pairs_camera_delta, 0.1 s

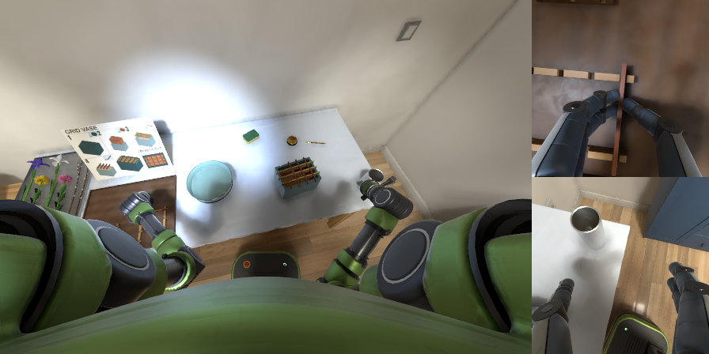R 446 80 744, 49 24 84, 50 72 -49, 126, tips 0 -75 146, 12 74 147, -12 74 147. L -599 179 904, -30 58 76, -22 -82 53, 1, tips 0 10 145, 12 -8 147, -12 -8 146. Base. Camera 909, 0 -48 -88

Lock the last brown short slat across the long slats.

R: position x=+0 y=+0 z=+0 index index_x=+0 index_y=+0 index_z=+0 middle middle_x=+0 middle_y=+0 middle_z=+0 | L: position x=+1 y=-2 z=-4 grip=-1 thumb thumb_x=+0 thumb_y=-12 thumb_z=-6 index index_x=+0 index_y=+10 index_z=-4 middle middle_x=+0 middle_y=+9 middle_z=-3 | base forward=+0 left=+0 turn_left=+0.0
